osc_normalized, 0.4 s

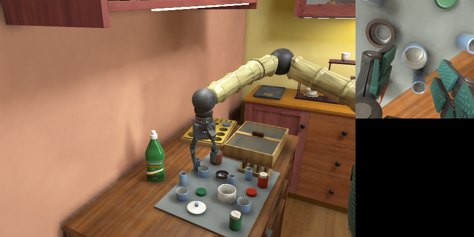R 687 83 848, -1 0 -100, 82 57 -1, 63. Camera 223 939 1408, 52 -77 -38, -83 -55 -2

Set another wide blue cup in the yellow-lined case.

[0.001, 0.010, -0.050, 0.000, 0.000, 0.001, -0.12]
